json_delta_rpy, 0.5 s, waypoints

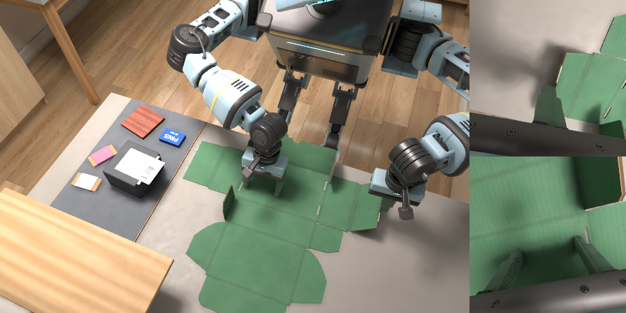R 577 -17 16, 21 0 -98, 2 -100 0, 80. L 542 298 68, -1 1 -100, 4 -100 -1, 0. Base. Camera 1071 152 941, -51 -25 -83, -38 92 -5

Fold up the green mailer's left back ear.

{"right": {"position": {"x": 0.1, "y": 0.1, "z": -13.0}, "rotation": {"roll": 0.0, "pitch": 0.7, "yaw": 0.0}}, "left": {"position": {"x": 46.9, "y": -33.4, "z": 8.6}, "rotation": {"roll": -0.9, "pitch": 0.0, "yaw": -0.3}}, "base": {"forward": 0.0, "left": -0.2, "turn_left": 0.0}}
